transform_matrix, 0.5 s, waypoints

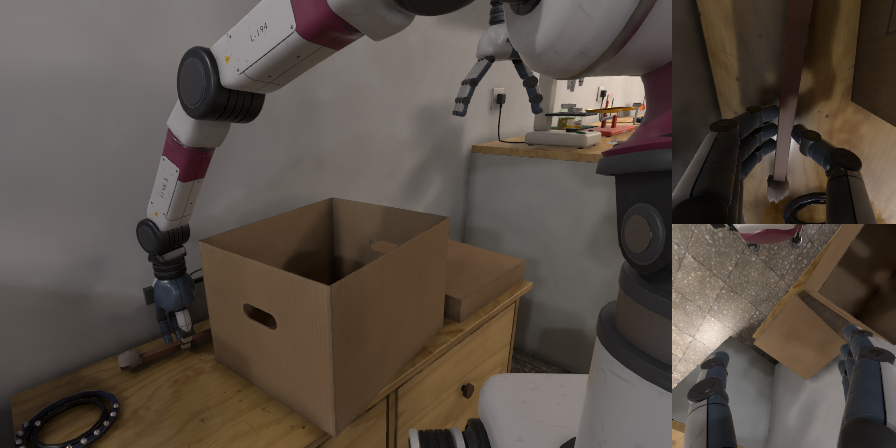R 530 42 467, 0 0 -100, 0 100 0, 126, tips 0 -75 145, 23 74 147, 0 74 147, -23 74 147. L 381 686 28, 0 0 -100, -74 -67 0, 13, tips 0 17 144, 23 -14 147, 0 -14 146, -23 -15 147. Camera -296 308 492, 95 7 -31, 7 -100 -3
right matrix: -1.000 -0.001 0.001 0.530 -0.001 1.000 0.002 0.042 -0.001 0.002 -1.000 0.467; gripper: 0.126; thumb: 0.000 -0.075 0.145; index: 0.023 0.074 0.147; middle: 0.000 0.074 0.147; ring: -0.023 0.074 0.147
left matrix: 0.672 -0.740 0.002 0.381 -0.740 -0.672 0.000 0.686 0.002 -0.002 -1.000 0.028; gripper: 0.013; thumb: 0.000 0.017 0.144; index: 0.023 -0.014 0.147; middle: 0.000 -0.014 0.146; ring: -0.023 -0.015 0.147

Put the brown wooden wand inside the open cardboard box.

left matrix: 0.672 -0.741 0.001 0.380 -0.741 -0.672 0.000 0.682 0.001 0.000 -1.000 0.214; gripper: 0.000; thumb: 0.000 0.005 0.140; index: 0.023 -0.007 0.144; middle: 0.000 -0.009 0.145; ring: -0.023 -0.008 0.145
